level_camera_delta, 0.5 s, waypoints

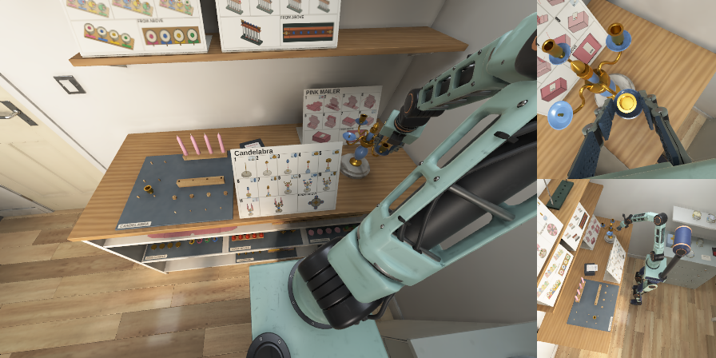R 451 473 521, 28 86 42, 83 1 -56, 45. Base. Head -7 53. Camera 716, 0 80 60, 100 0 0

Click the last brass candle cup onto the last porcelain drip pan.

R468466493497497502506 B500500500
